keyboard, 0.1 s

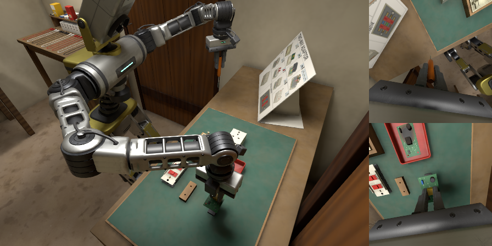R 64 567 298, 0 100 0, 83 0 -56, 13. L 126 433 815, 0 100 1, -97 0 -24, 15. Base. Camera 668, -3 68 73, 100 5 0

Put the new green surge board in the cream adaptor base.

R> a1 r5 w16 x13 L> x15
